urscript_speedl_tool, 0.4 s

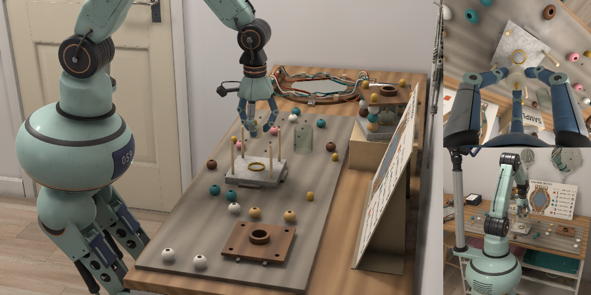R 68 707 1652, 1 100 0, 28 0 96, 32, tips 0 -25 146, 20 11 145, -20 12 145. Base. Camera 1640, -1 42 91, 100 3 0

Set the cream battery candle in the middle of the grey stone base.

speedl(in_tool([0.004, -0.002, 0.134, 0.00, 0.01, -0.01]), a=5)
rq_move(224)
set_thumb([0.000, 0.000, 0.000])
set_index([0.000, 0.000, 0.000])
set_middle([0.000, 0.000, 0.000])
set_base([0.000, 0.000, 0.000])
